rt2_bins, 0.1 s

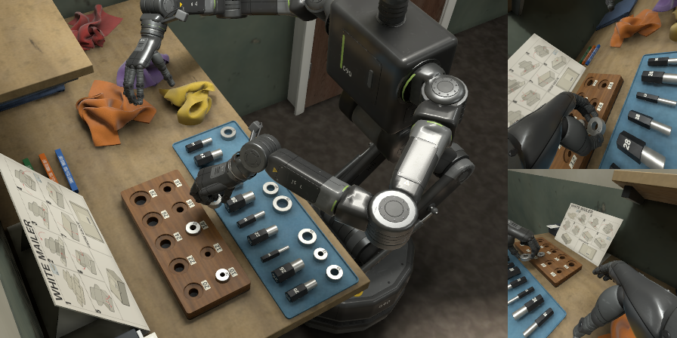R 526 -272 168, -3 46 -89, 93 34 15, 96, tips 15 -12 123, 21 106 124, 4 106 125, -13 107 122, -28 104 102. L 526 50 81, 1 -1 -100, -81 58 -1, 30, tips 16 -24 124, 24 -68 125, 6 -68 125, -10 -41 57, -21 -40 52. Base. Camera 920 840 1227, -35 -55 -76, -86 51 3

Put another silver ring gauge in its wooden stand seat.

0 128 128 128 128 128 128 0 128 128 128 128 128 128 128 128 128 128 128 128 128 128 128 141 119 124 128 128 128 215 127 128 128 128 128 129 128 128 128 128 128 128 128 127 127 128 128 128
